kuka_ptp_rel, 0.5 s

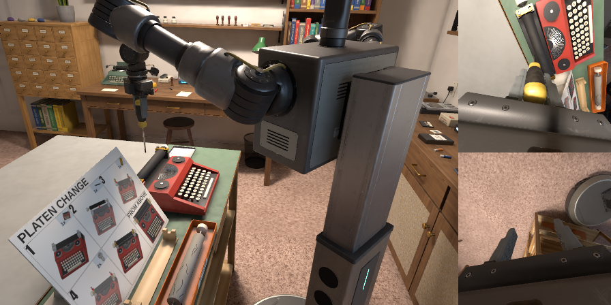R joints 113 64 -121 101 -78 8 55, 468 -495 1021, 0 0 -100, -94 34 0, 68. L joints 117 26 -122 84 -73 26 61, 592 275 1110, 0 0 -100, -99 -11 0, 29. Torso joints 806. Base. Camera -406 723 1472, 68 -59 -44, -65 -76 2

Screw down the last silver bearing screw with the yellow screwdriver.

R: PTP_REL {A1 -0.05, A2 0.04, A3 0.00, A4 0.16, A5 0.06, A6 -0.10, A7 0.13}
L: PTP_REL {A1 -5.05, A2 -18.06, A3 -4.49, A4 -27.20, A5 -0.70, A6 10.03, A7 40.85}
L: GRIP(0.0)
SET_torso({t1 0.9})
